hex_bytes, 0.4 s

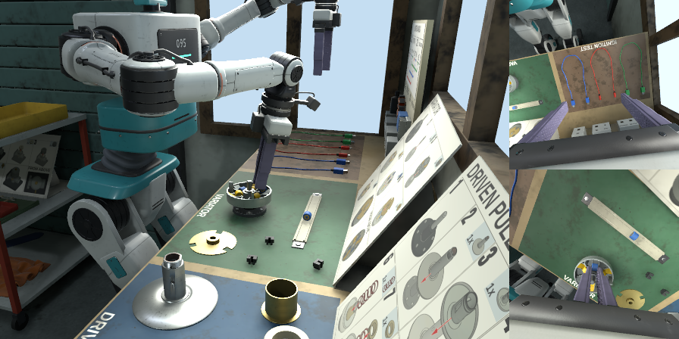R 13 346 856, -19 98 7, 18 10 -98, 13. L 206 136 1254, 0 100 0, 33 0 94, 128. Base. Camera 1217, 0 35 94, 100 0 0

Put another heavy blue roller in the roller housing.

80F81782B800800800FFF800800800800800800000800800800
